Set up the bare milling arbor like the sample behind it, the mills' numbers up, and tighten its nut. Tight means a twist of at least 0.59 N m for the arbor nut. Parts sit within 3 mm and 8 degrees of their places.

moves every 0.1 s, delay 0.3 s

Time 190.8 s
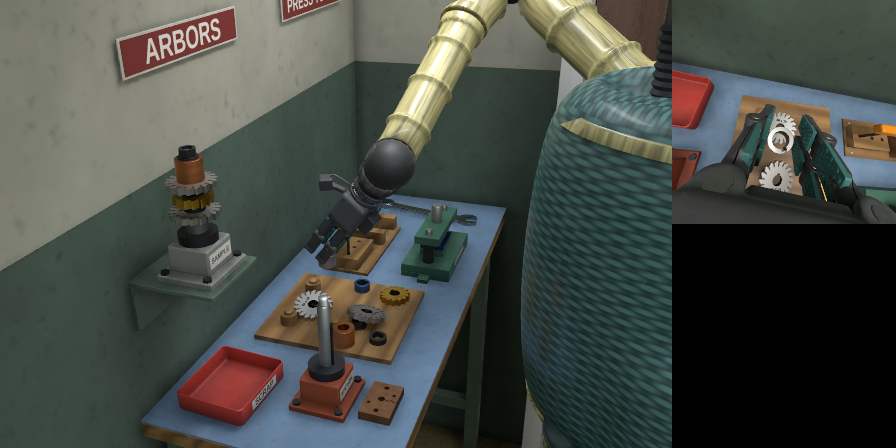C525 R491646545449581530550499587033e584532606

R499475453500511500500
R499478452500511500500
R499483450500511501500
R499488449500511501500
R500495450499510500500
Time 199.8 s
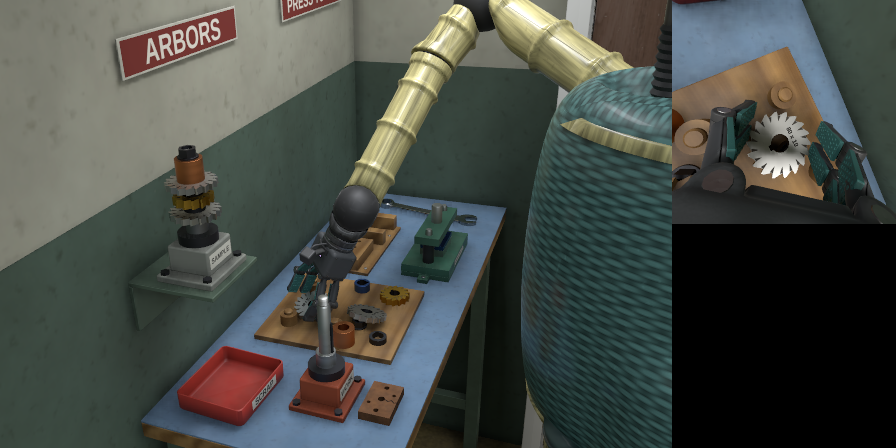C525 R481681551456590504460477589078e571545605

hold
hold
hold
hold
R500489499
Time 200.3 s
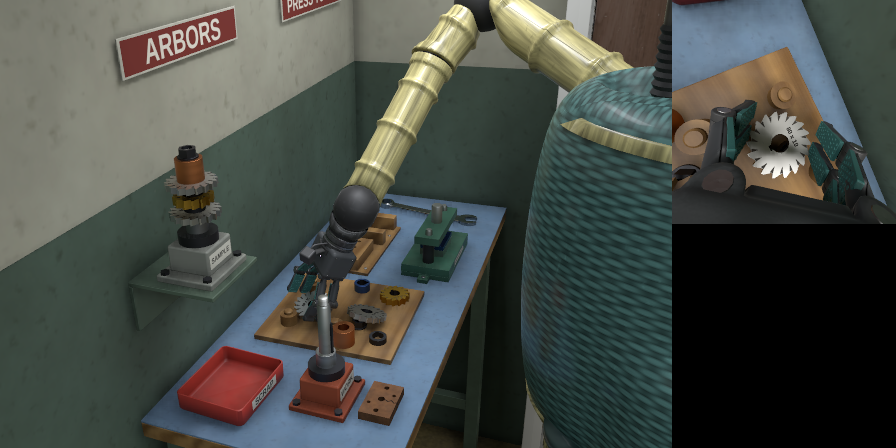C525 R481681551456590504461477589078e571545605

R501478496
R502468486498500500500
R503463474497499500500
R504462467496498500500
R504463464495498500500
R505463463495499500500
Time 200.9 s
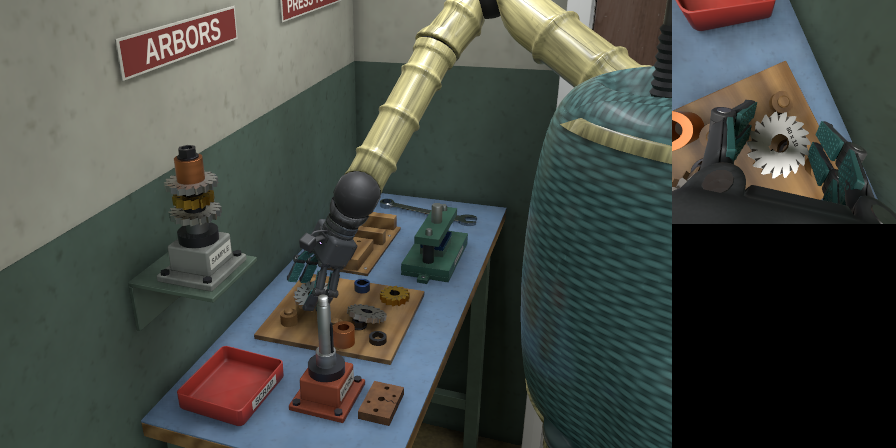C525 R482670545456590501460480589078e574535601

R505462463495499500500
R505463462495498500500
R504464462495498501500
R504466461495498501500
R505467460495498500500
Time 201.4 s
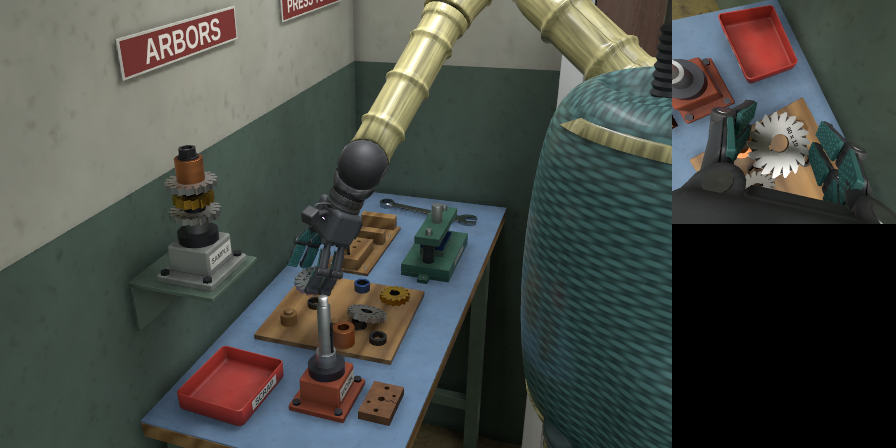C525 R484650526456590492458487590078e577521594

R505470457494498500500
R505475455494498500500
R506485455495498500500
R505494457496498500500
R504500465496498501500
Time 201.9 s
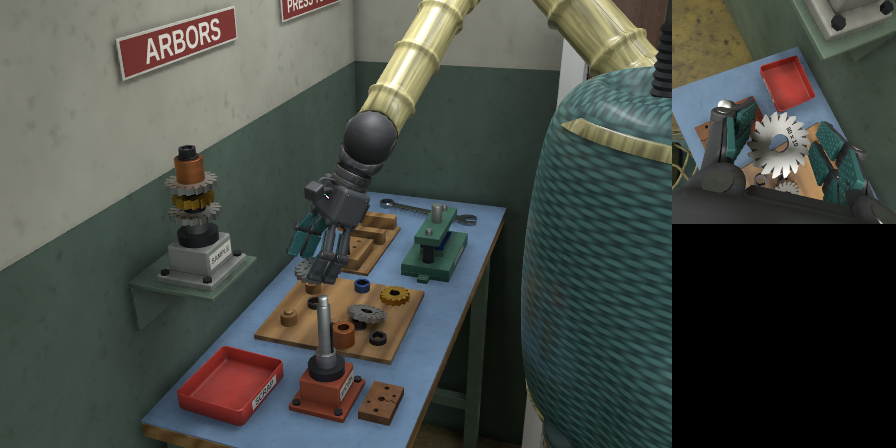C525 R487635506456588484455495589078e579514588

R503501476
R502501489
hold
hold
hold
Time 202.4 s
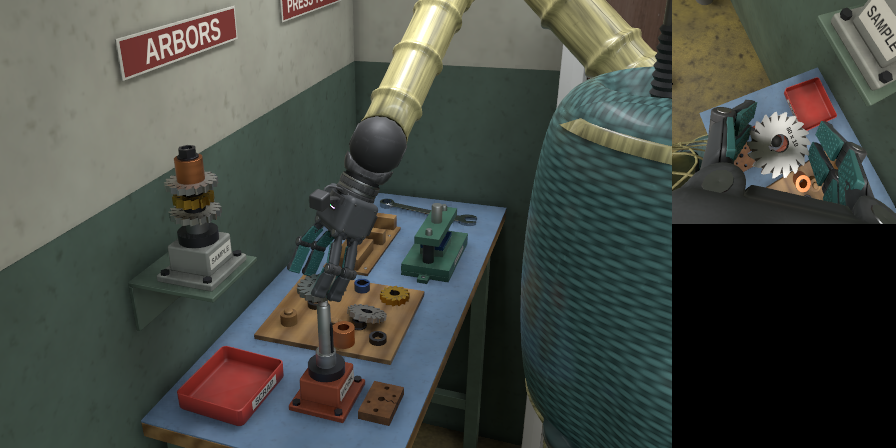C525 R489633488456587477453499588078e571513581

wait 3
R501507500
R501515500500500501500
R501520500
R501521500
R501523500
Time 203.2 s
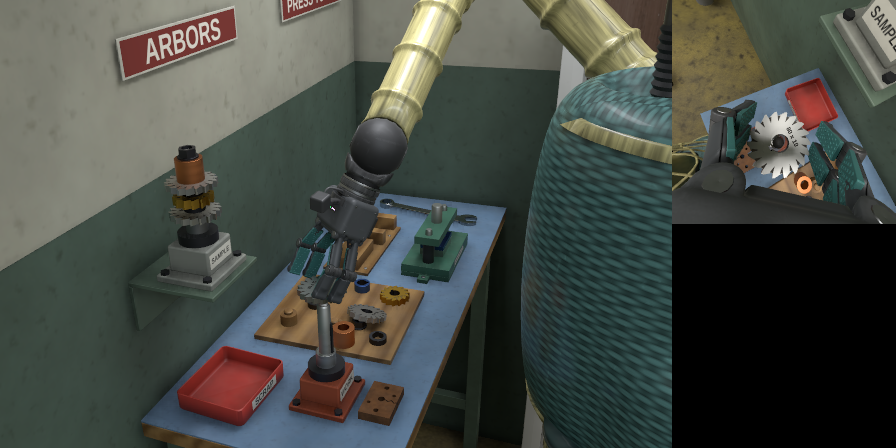C525 R489635488456587477453499588078e570515581

R500525500
R500526500
R501526500
R501527500
R501526500
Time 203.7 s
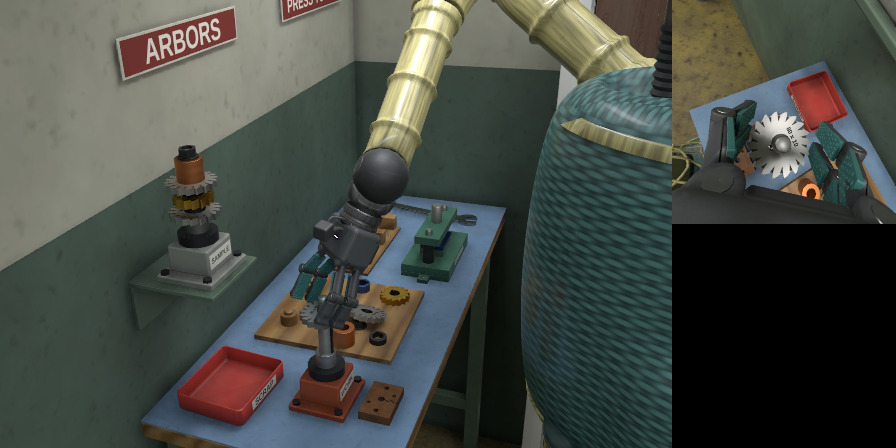C525 R489648488455586477453499588078e562526584

R500521500
R500514500
R501507500
hold
hold
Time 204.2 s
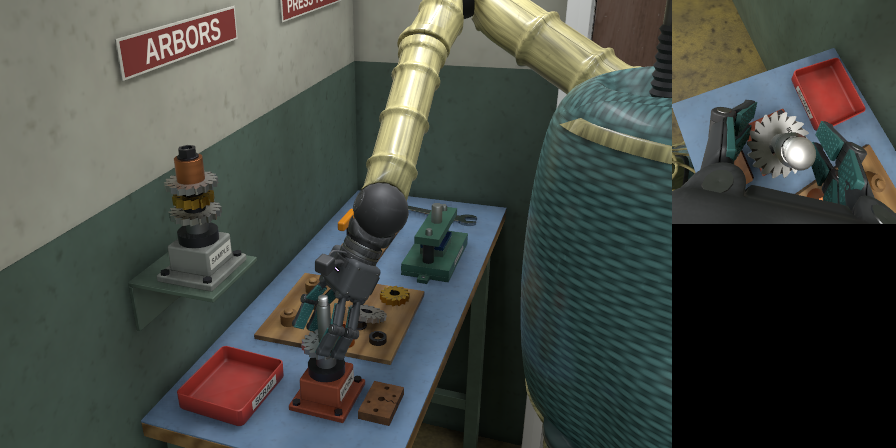C525 R489661489455586477453499588078e556537588

R501503500500500499518
hold
hold
R500499499
hold
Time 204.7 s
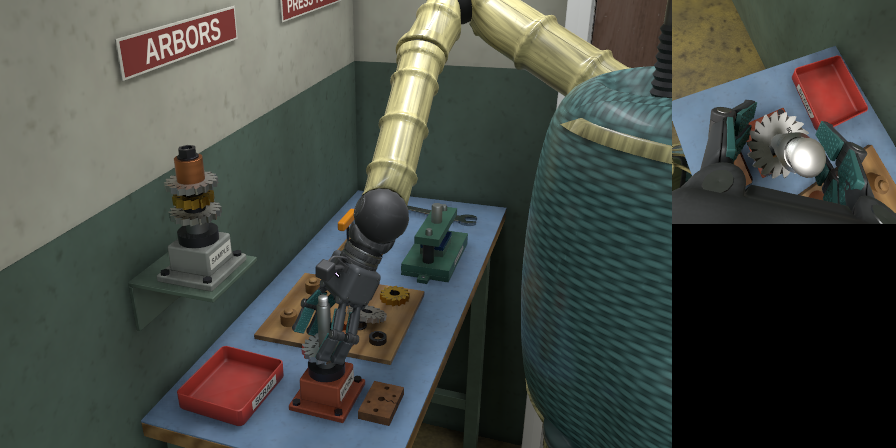C525 R490662489455587478453498588084e555539588

hold
R500500500
hold
hold
R508493504
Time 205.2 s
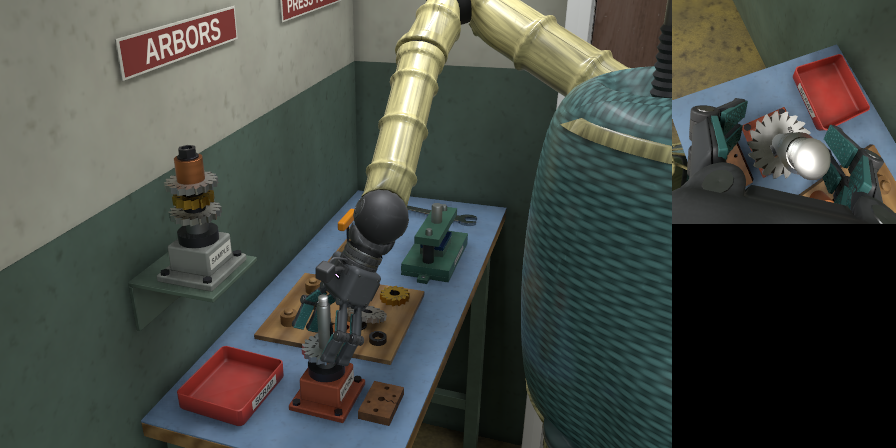C525 R489663489455587477453499588096e555538588

R518486510500499500460
R527481518500497500460
R531482524500494500460
R526492528500488499470
R519504530501483498500
R515509530501481498500
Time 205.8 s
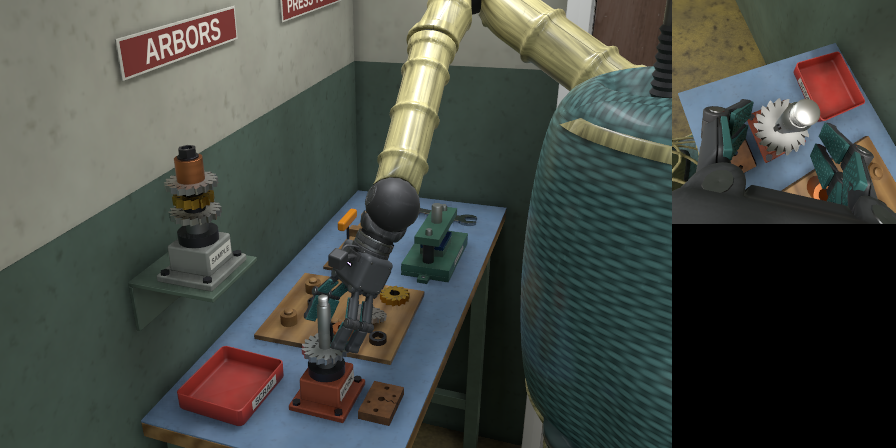C525 R496658493456587477451499587074e563533591

R513510529501481498500
R511508525501484498500
R508505520501488499500
R507505517502489499500e482470437
R510509522502487499500e483485455
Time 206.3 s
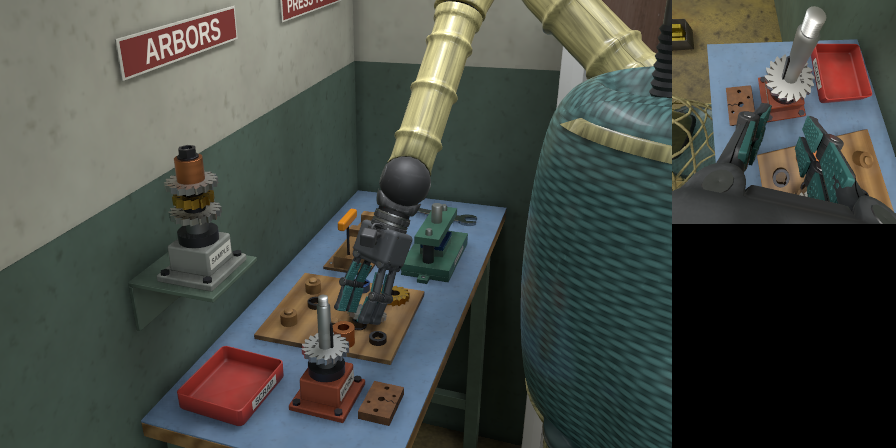C525 R507659508466587465428500570044e575514585

R513512527501484498500e482495466
R513515526501482498500e481502477
R512517524502482498500e481508487
R510516520502485499500e484510494
R507513515501489499500e488509497
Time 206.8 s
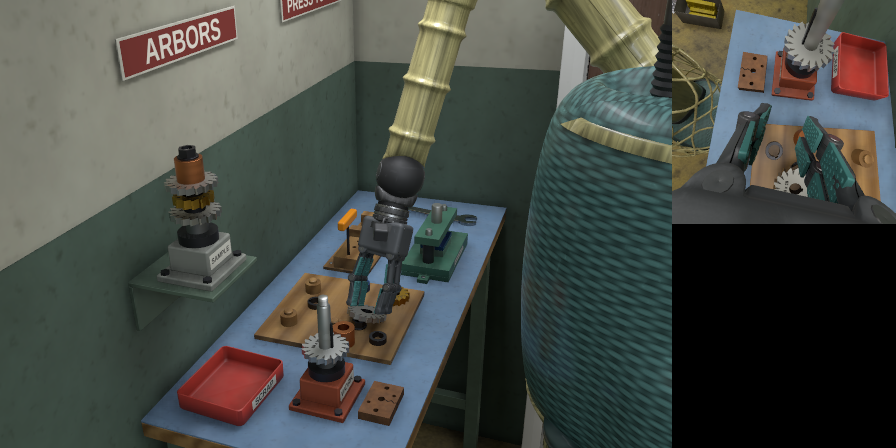C525 R513663522478588458412500547044e564500554

R505508508501493499500
hold
R500500500
hold
hold
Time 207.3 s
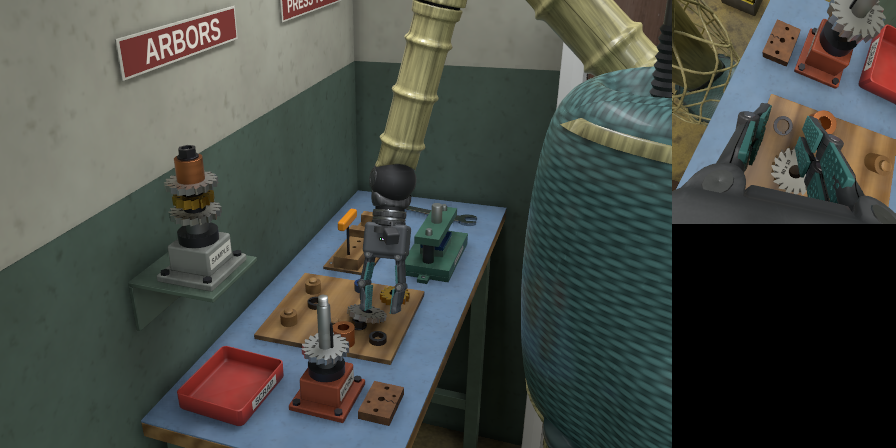C525 R517670529489589456404501527044e559503553

hold
hold
hold
R499502499
R497509496
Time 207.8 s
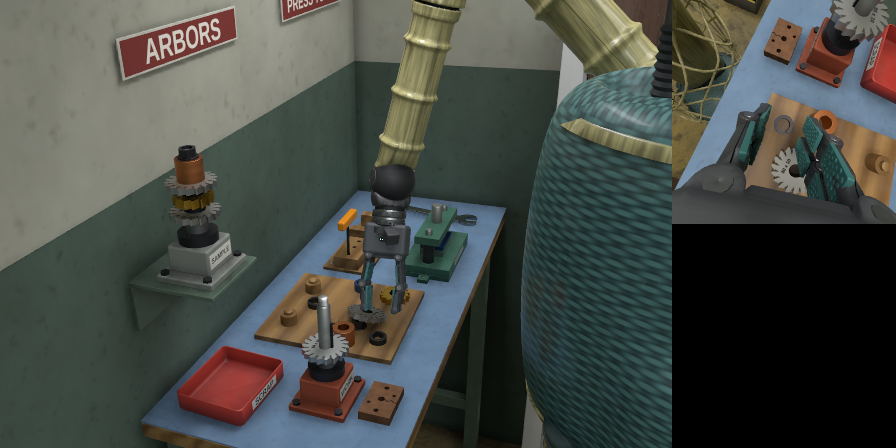C525 R517670529489589456404501527044e559503552

R495517492
R494521490
R494520490
R496518491
R498515493
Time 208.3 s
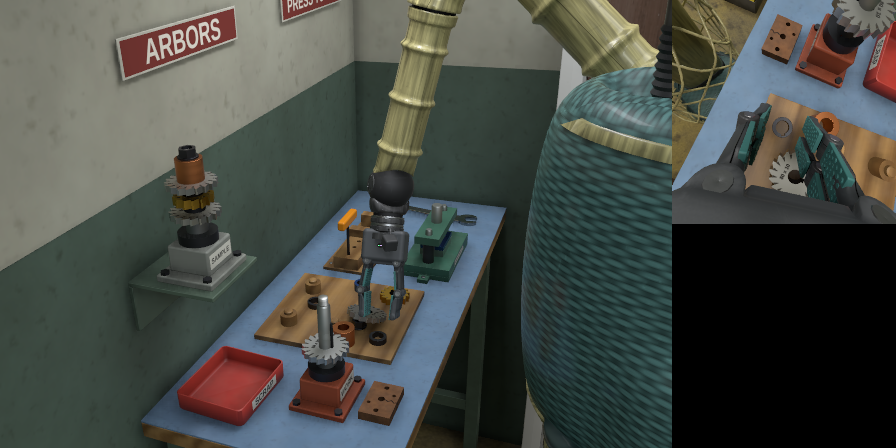C525 R516674528489589456404501527044e557506554

R499508496
hold
R500499499
R500499499500500500485
R500500500
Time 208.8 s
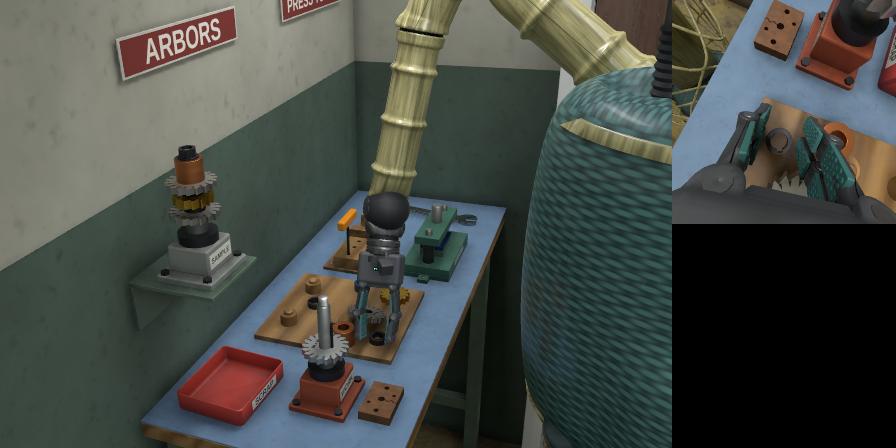C525 R514682524489589456404501527044e552515559

hold
hold
hold
hold
R500489499
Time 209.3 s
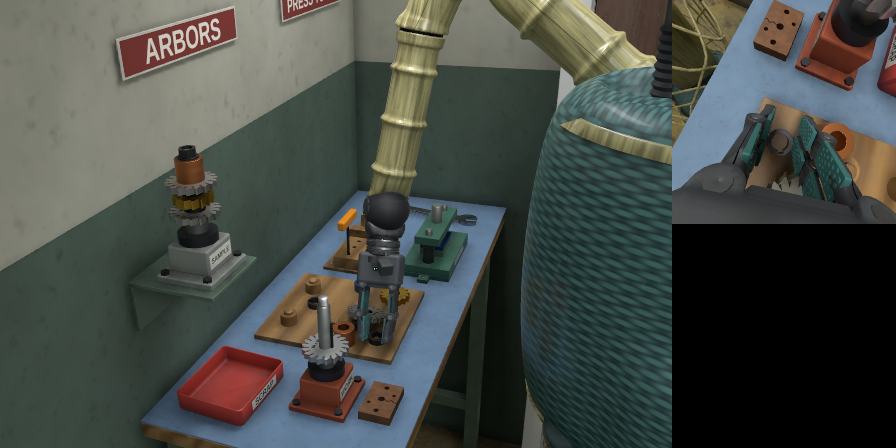C525 R514682524489589456404501527033e552514559

R499478498500502500500
R497474495500509500500
R495477492500515500500
R493480492500518501500
R492482491499518501500
R493482491499518501500
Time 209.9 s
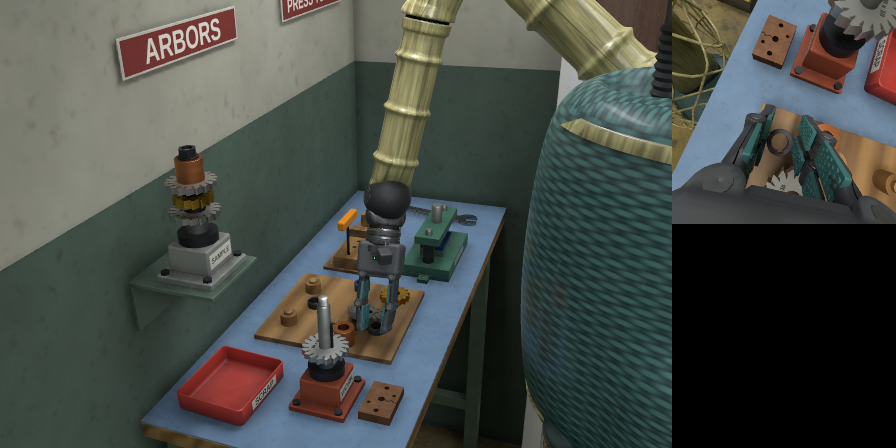C525 R513675522486589457405501532033e556508556

R492481491500519500500
R493482491500519500500
R493482490499519500500e533524565
R494482491499518500500e532536571
R494482493499518501500e524532553
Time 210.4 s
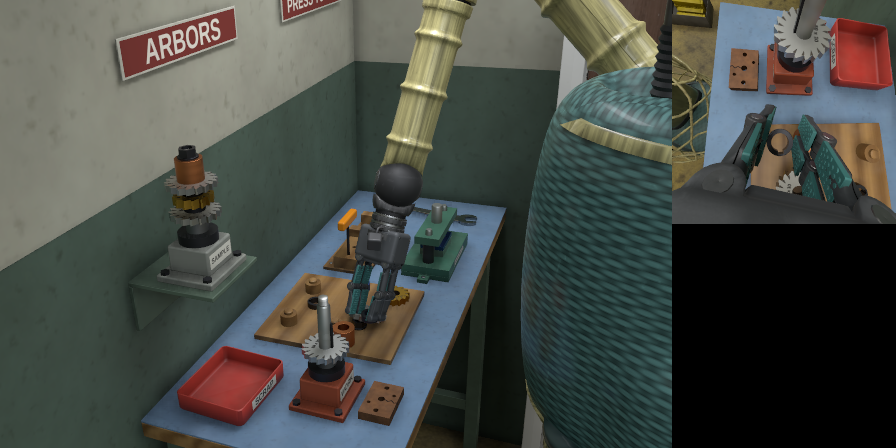C525 R509665518472589464422500562033e567503564

R492482491500519501500e513522532
R492481489500519501500
R492481490500519500500
R493482491499518500500
R493482490500518501500
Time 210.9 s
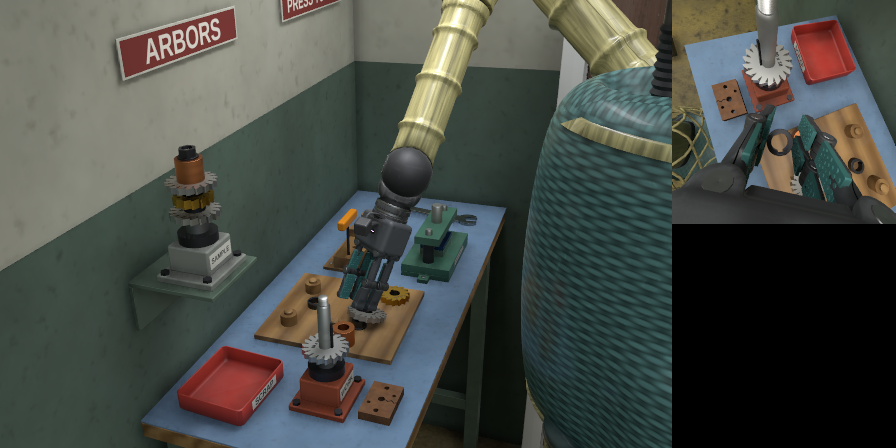C525 R506655513462589476447501585033e580516591

R493482489500519501500
R493483490500519500500
R493483491500518500500
R493484490500518500500
R493484490500519500500
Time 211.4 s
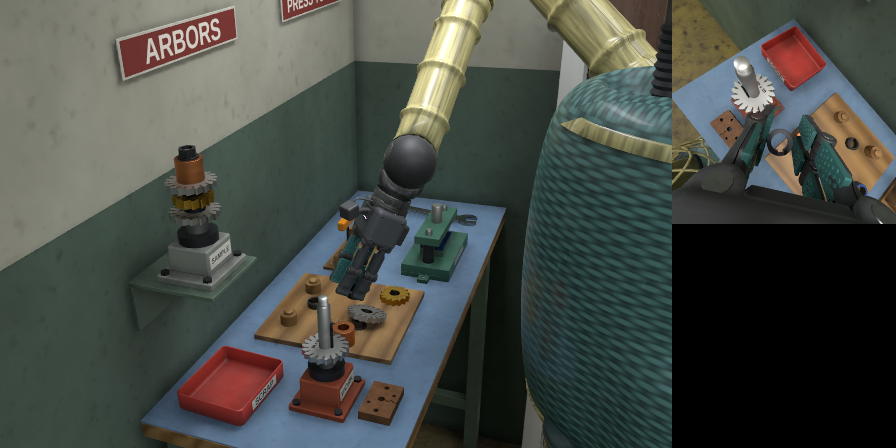C525 R502644508455589492484500599033e578515588

R492485489500519500500
R492486489500518500500
R492488489500518500500
R491489488500518501500
R491492487500519501500
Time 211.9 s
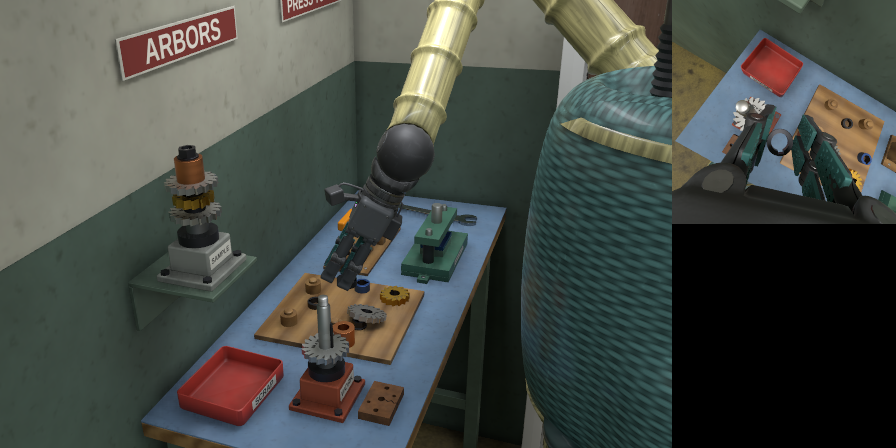C525 R498637503455589506515500599033e573509579

R490495485500519500500e483492468
R490499485500518500500e481495467
R489502485500516500500e480499470
R491502488500513500500
R495502492500509500500
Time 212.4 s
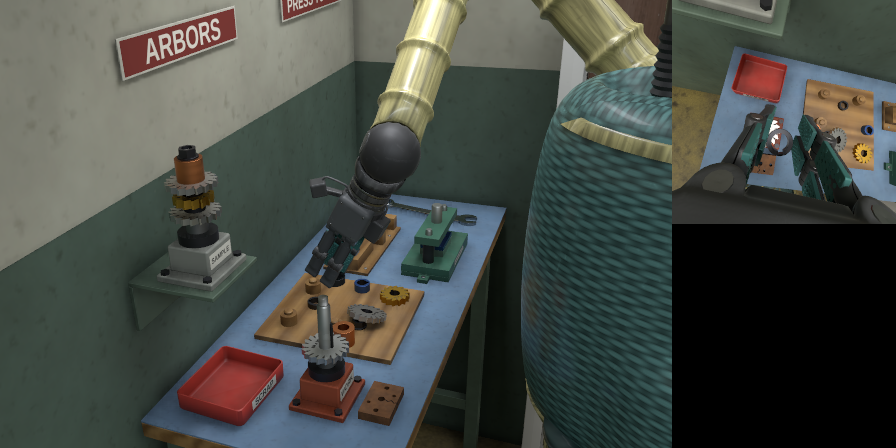C525 R494632497460589521548500588033e566504564

R498500496
hold
hold
hold
hold
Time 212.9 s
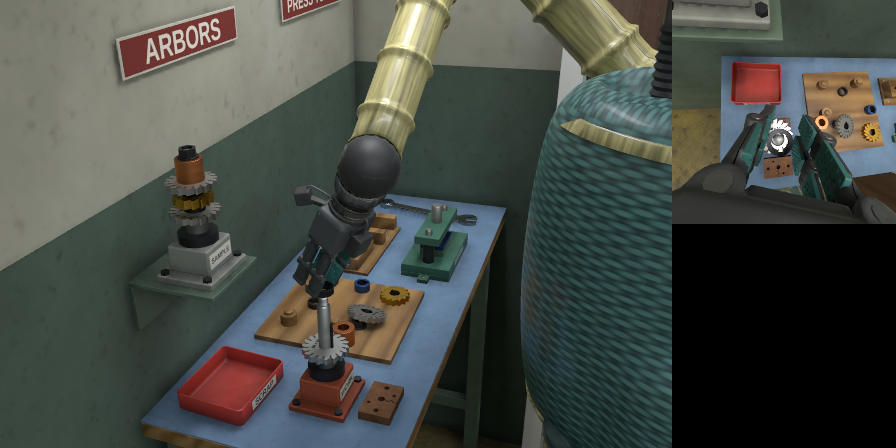C525 R490633491466589529565500576033e558504553

R500500500
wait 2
R499507500
R499515501500500499500
R499519501
R499520500
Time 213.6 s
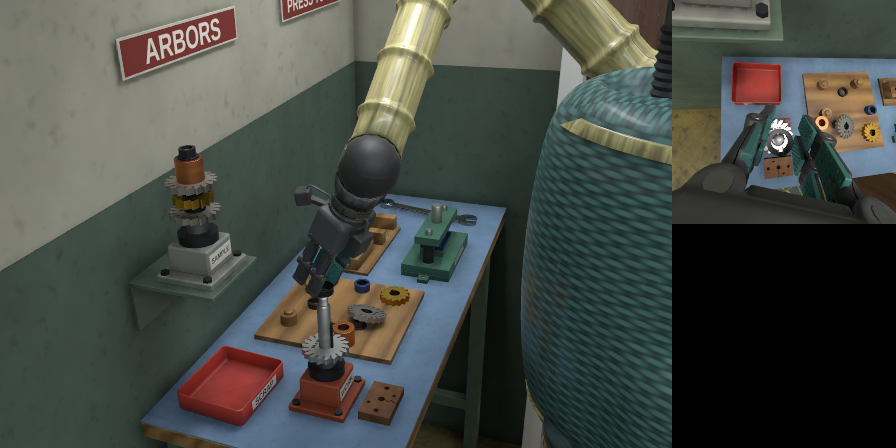C525 R490633491465589529565500576033e558504553

R501522499
R501524500
R500524500
R500524500
R500523500
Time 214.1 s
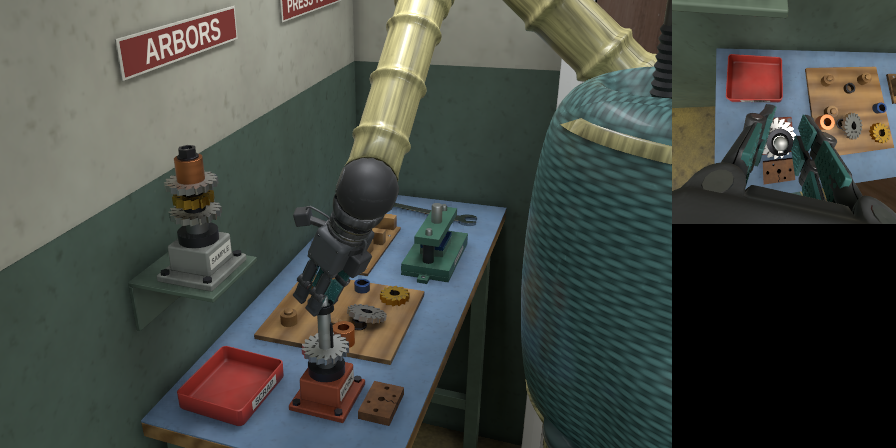C525 R490642492466589529565499576033e552509552

R500523500
R500520500
R500514500
R500506500
hold
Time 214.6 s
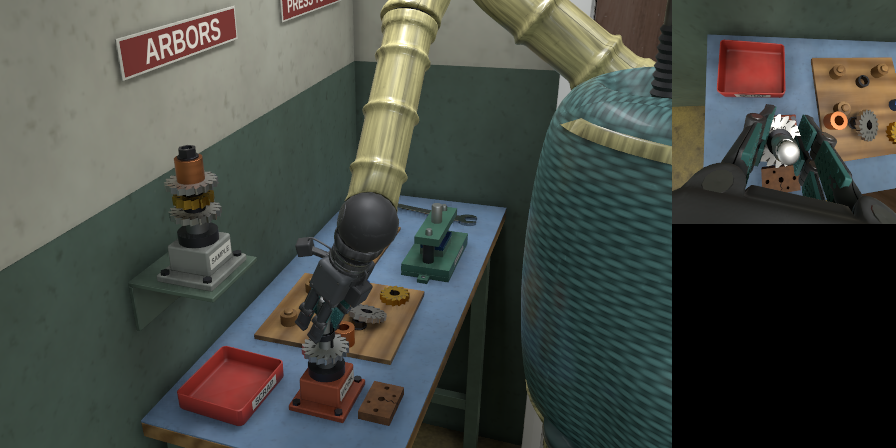C525 R490655492466590529565499576033e545516549

hold
R500502500500500500517
hold
R500502500
hold
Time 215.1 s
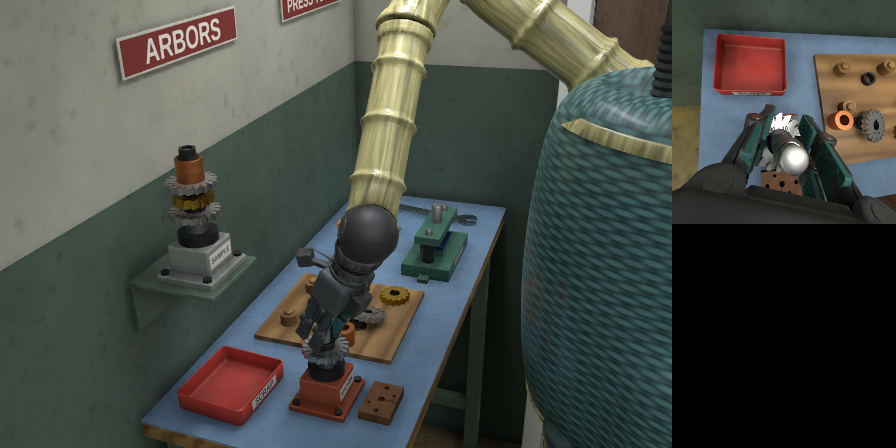C525 R490659492466589529565499576034e543518548

hold
hold
R508495494
R517489486500500500529
R526483480e508484489
R530480479500498500500e511481490
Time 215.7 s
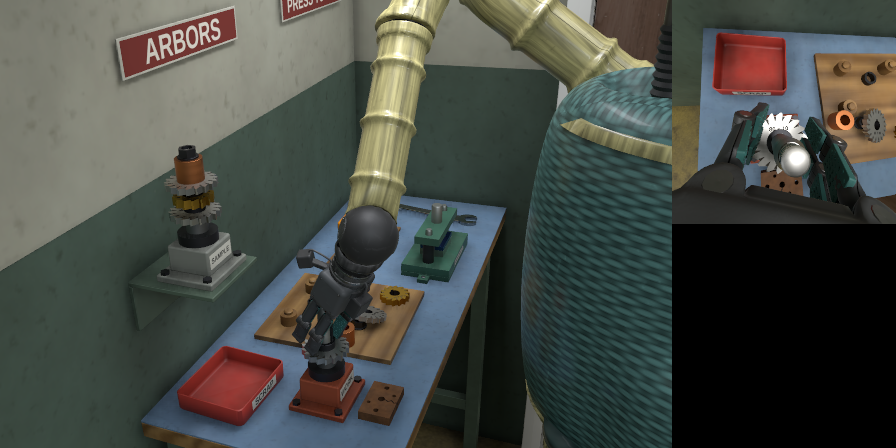C525 R490659491466589529565499576050e543518548

R529485493500492500500e516484504
R524493511500485500500e520489521
R517500525499482499500e522495533
R512504531500481499500
R509506533500481500500
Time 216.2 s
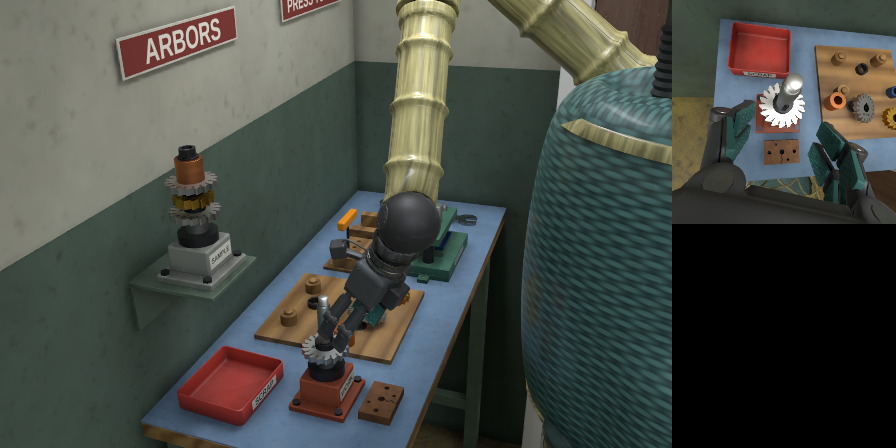C525 R505651486462589526555499583079e550510548

R509506533500481500500
R509506535500481500500
R509506535500481500500
R509506534500481500500
R509506533501481500500
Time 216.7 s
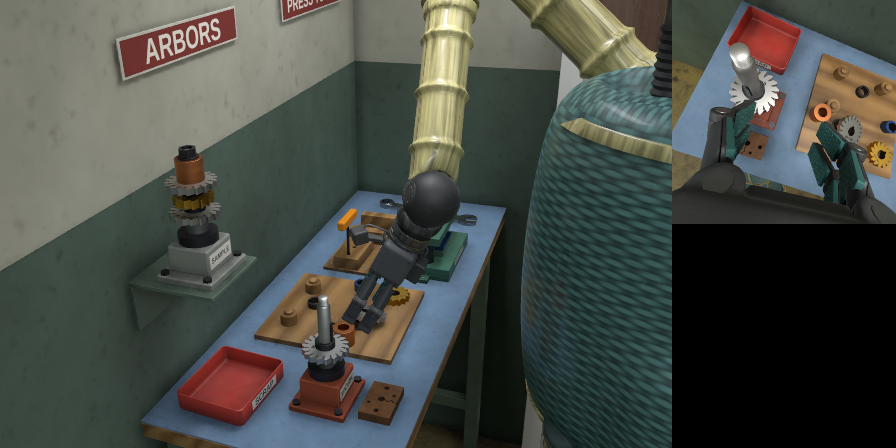C525 R510654503456589510523500597079e564510570

R509506533501482500500
R509506533500482499500
R509506534500481499500
R509506534501481500500
R509507533501482500500
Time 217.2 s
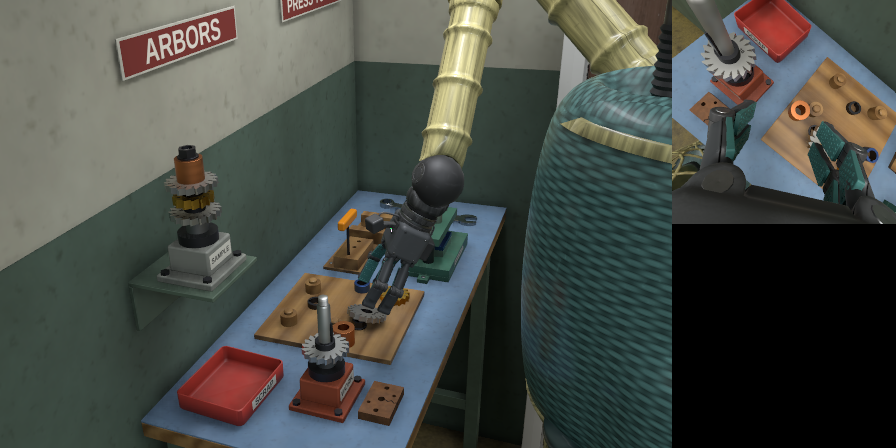C525 R515657521455589494487500599079e581511587

R509507533500482499500
R509507533500481499500
R509508533501481499500
R509509533501481500500
R509510533500481500500
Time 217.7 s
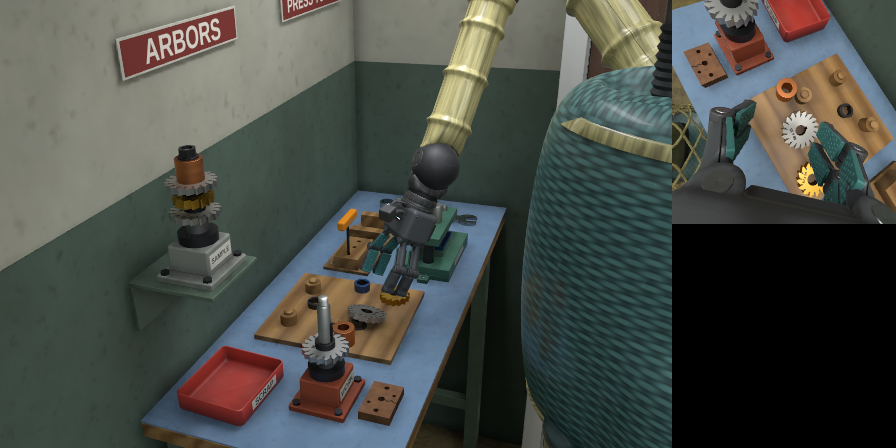C525 R519660538459589480457501590079e592508590

R509511533500481499500
R509511531501482499500
R508512529501482499500
R508512528500483499500
R506510523500487499500e496509506
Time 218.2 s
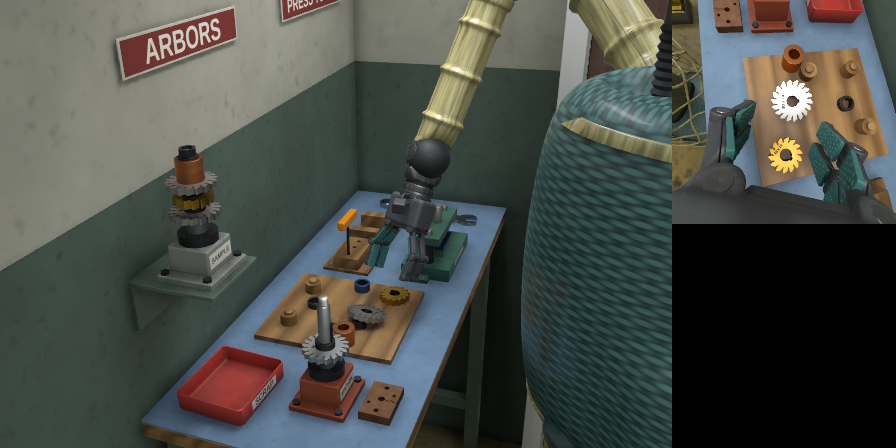C525 R524666555469589467428500569079e593506589

R504506516501491500500e499506505
R502502508501495500500
hold
hold
hold
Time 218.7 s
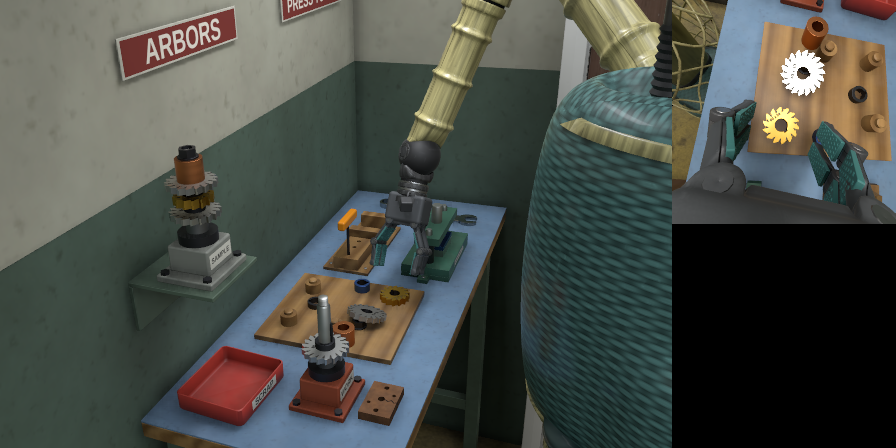C525 R527671567478589460413500549079e591510592

hold
R500500499
hold
hold
hold
R498508495
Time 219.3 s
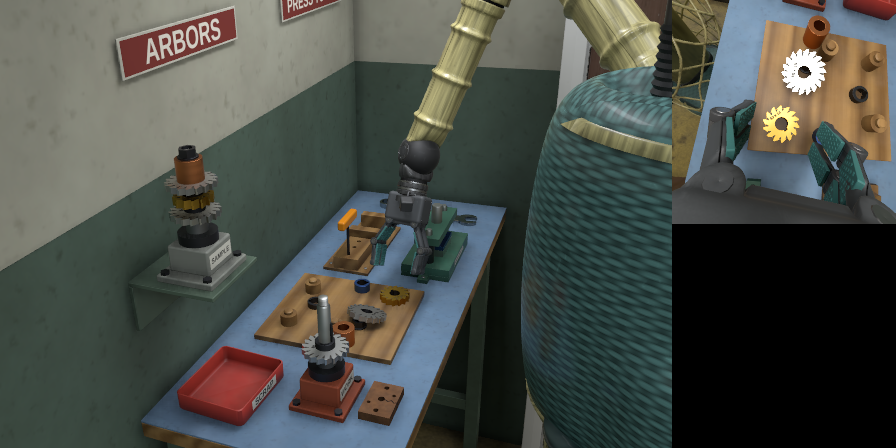C525 R527671567478589460413500549079e590510592

R495517491
R493521489
R494520490
R496517492
R497514493
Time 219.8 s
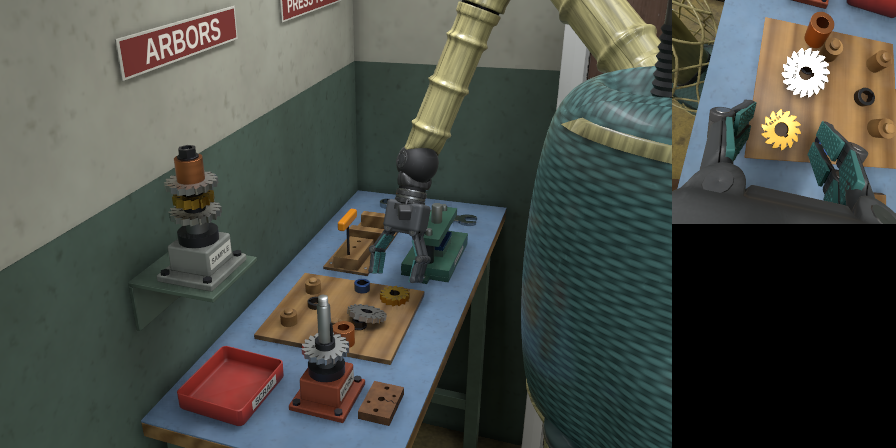C525 R525676564479589460413501549079e586515594

R497508496
hold
hold
R501499500500500500478
hold
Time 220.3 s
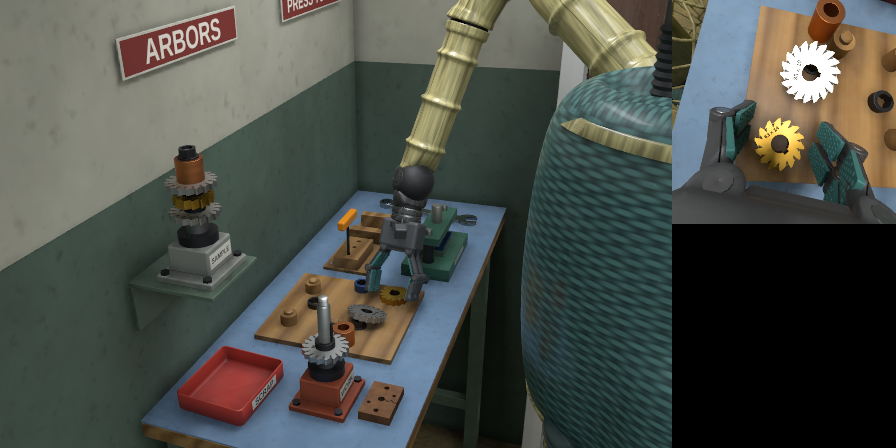C525 R524683561478589460413501549079e582520596

hold
hold
hold
hold
hold
